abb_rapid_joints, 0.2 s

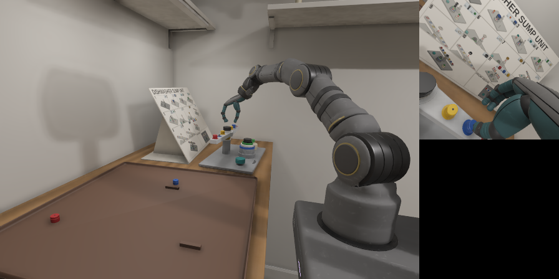R joints 61 47 4 44 27 65 -55, 429 -463 137, 0 0 -100, 98 -19 0, 29, tips 12 19 104, 20 60 106, 6 60 106. Torso joints 475. Base. Camera 248 519 283, 26 -94 -23, -96 -27 3
MoveAbsJ [61.4,47.2,3.5,44.4,26.8,64.9,-54.9], vmax, fine, tool0;
g_MoveTo 28.6;
Set_thumb [12.2,18.9,104.1];
Set_index [20.0,60.2,105.5];
Set_middle [5.8,59.9,105.6];
Set_torso [475.4];
Set_base [0.0,0.0,0.0];

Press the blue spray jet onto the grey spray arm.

MoveAbsJ [60.8,48.4,3.4,42.5,26.6,65.2,-54.2], vmax, fine, tool0;
g_MoveTo 29.1;
Set_thumb [12.3,18.3,104.6];
Set_index [20.1,60.5,104.9];
Set_middle [5.8,60.5,105.1];
Set_base [0.0,-0.1,0.0];
